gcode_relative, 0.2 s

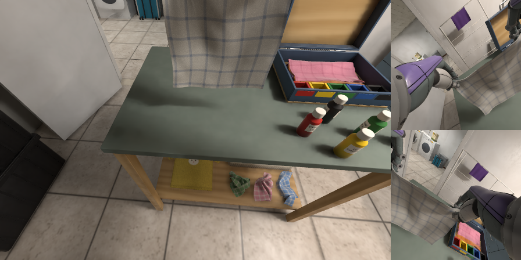R 573 -109 352, 21 1 -98, 98 6 21, 0, tips 15 48 123, 21 62 125, 4 62 125, -12 56 121. L 574 90 353, 21 -1 -98, -98 5 -21, 0, tips 15 -49 124, 21 -60 126, 4 -59 125, -12 -52 120. Base. Head 5 52. Camera 189 7 395, 61 5 -79, 9 -100 0

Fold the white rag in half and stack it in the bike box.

M100 (base) 11.5 -32.6 0.0
